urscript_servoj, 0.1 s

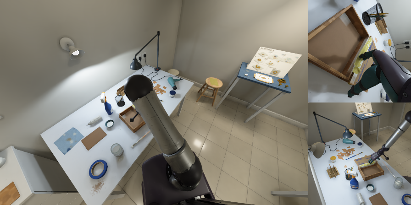R joints -30 49 -13 107 -134 7 119, 545 117 81, 3 -41 -91, 86 48 -19, 96, tips 15 -13 123, 24 105 124, 6 107 126, -10 40 66, -21 39 59. Torso joints 727. Base. Camera 18 138 849, 64 -14 -76, -21 -98 0
servoj([-0.5224, 0.8608, -0.2305, 1.8594, -2.3409, 0.1154, 2.0703])
rq_move(0)
set_thumb([0.015, -0.013, 0.123])
set_index([0.024, 0.105, 0.124])
set_middle([0.006, 0.107, 0.126])
set_ring([-0.010, 0.040, 0.066])
set_little([-0.021, 0.039, 0.059])
set_torso([0.727])
set_base([0.000, 0.000, 0.0000])

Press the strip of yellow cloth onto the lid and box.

servoj([-0.5110, 0.8783, -0.2161, 1.8531, -2.3526, 0.1233, 2.0788])
set_index([0.024, 0.106, 0.125])
set_middle([0.007, 0.106, 0.126])
set_little([-0.021, 0.039, 0.060])
set_base([0.000, 0.000, -0.0003])
